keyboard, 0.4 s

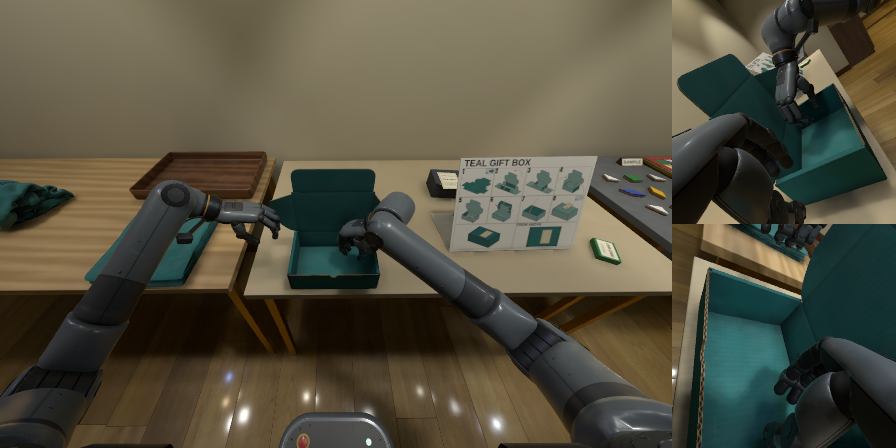R 50 530 408, 7 100 -5, -78 8 62, 30, tips 17 24 123, 26 70 124, 6 70 125, -15 70 121. L -194 457 408, 26 96 9, -92 28 -28, 36, tips 17 -21 123, 26 -73 124, 6 -74 124, -15 -76 121. Base. Head 0 45. Camera 1380, 0 71 71, 100 0 0

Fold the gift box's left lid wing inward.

R> a2 f46 w5 L> a44 r17 w31 i5 q10 l11 z4
